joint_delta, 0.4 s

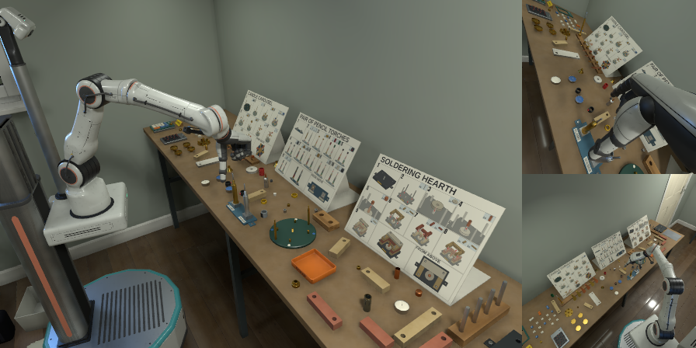R joints 33 24 84 18 87 -122, 625 -177 190, 2 7 -100, 63 78 7, 97, tips 22 -14 176, 23 147 177, 8 61 111, -14 57 93, -30 56 84. Torso joints 457. Base. Camera 391 -1416 827, 24 85 -48, 95 -30 -7

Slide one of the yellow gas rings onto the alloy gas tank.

R500499497498503501489t499512501i498494502m500501494r500500500l500500500 B500500500
